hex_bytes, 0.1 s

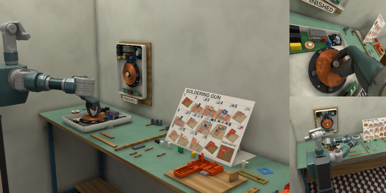R -320 542 1930, 2 100 1, 99 -2 -12, 22, tips 15 26 124, 25 63 126, 7 63 124, -10 43 56, -22 42 51. Base. Camera 605, 0 22 98, 100 1 0

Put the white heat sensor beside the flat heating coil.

800800800800800800B497FF7DF7FF7FF82F7FF7FF83980980680780C800800800800800800
